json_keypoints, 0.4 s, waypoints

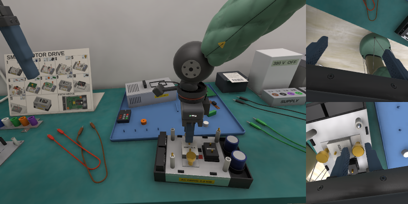R 584 96 935, 0 0 -100, 96 -27 0, 32. L 532 446 1183, 0 0 -100, 0 -100 0, 110. Camera 278 228 1251, 84 -10 -53, -16 -98 -7
{"right": {"points": [584.1, 96.0, 1055.5, 559.1, 103.0, 935.5, 608.9, 89.0, 935.4]}, "left": {"points": [531.8, 445.9, 1302.8, 531.6, 380.7, 1182.9, 531.5, 510.7, 1182.7]}}

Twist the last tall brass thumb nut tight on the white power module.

{"right": {"points": [584.5, 95.0, 1055.2, 563.1, 82.8, 935.2, 605.5, 106.7, 935.1]}, "left": {"points": [532.6, 444.8, 1302.7, 532.4, 379.6, 1182.9, 532.3, 509.6, 1182.6]}}
